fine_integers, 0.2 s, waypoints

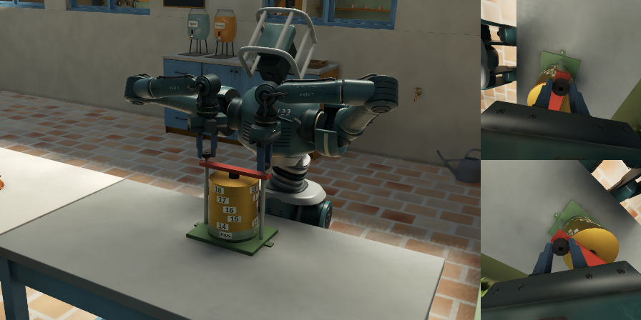R 346 -88 251, 0 -1 -100, -76 65 -1, 31. L 344 106 250, 0 -1 -100, 100 1 0, 31. Base. Camera 1578 701 727, -83 -45 -32, -49 87 3
34605,-8761,25108,-13132,28531,-151,3094,34419,10642,25021,22047,22318,-116,3067,0,0,0

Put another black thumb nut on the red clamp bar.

34611,-8762,24966,-13125,28522,-141,0,34432,10629,24891,22046,22293,-111,0,3,-2,0
